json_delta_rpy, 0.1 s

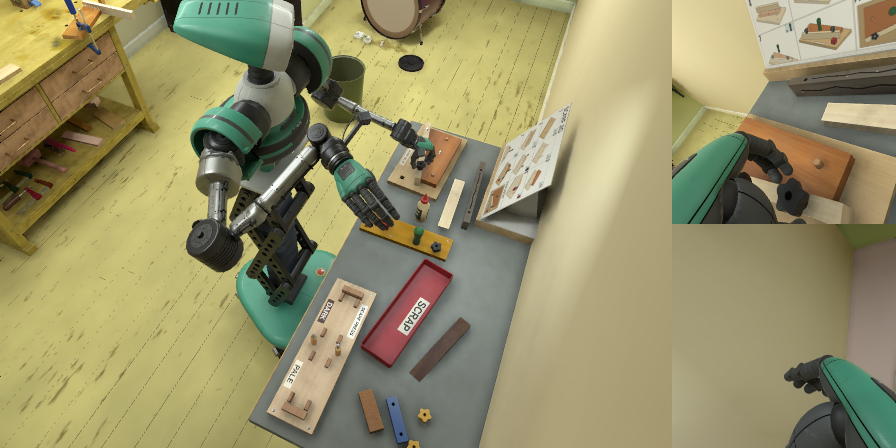R 479 -297 610, 81 -14 -57, 32 -71 63, 96, tips 15 -12 123, 21 106 124, 4 106 125, -13 107 122, -28 104 102. L 408 363 91, 1 0 -100, -60 -80 0, 45, tips 15 -17 124, 24 -76 125, 6 -76 126, -10 -40 66, -22 -39 60. Base. Camera 627 -888 1375, -25 54 -81, 91 42 0

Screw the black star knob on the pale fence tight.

{"left": {"position": {"x": 0.1, "y": -0.6, "z": 0.2}, "rotation": {"roll": -0.1, "pitch": -0.2, "yaw": 10.4}, "grip": 0.46}}
